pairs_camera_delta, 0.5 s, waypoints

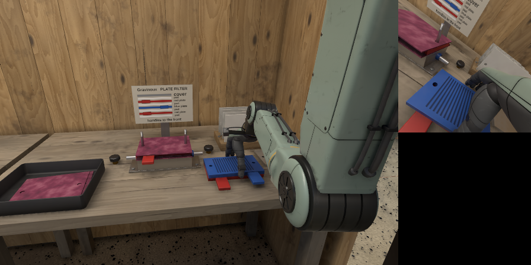R 132 112 817, -4 92 39, -14 -39 91, 115, tips 19 -21 143, 27 127 148, 5 130 148, -17 130 143. Base. Camera 1261, 0 -93 -37

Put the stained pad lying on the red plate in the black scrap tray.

position x=+0 y=-19 z=-7 rotation rx=+0.0 ry=+0.8 rz=-0.4 thumb thumb_x=+0 thumb_y=+1 thumb_z=+0 index index_x=+0 index_y=-2 index_z=+1 middle middle_x=+0 middle_y=+0 middle_z=+0 ring ring_x=+1 ring_y=+4 ring_z=-1 | base forward=+0 left=+0 turn_left=-0.1
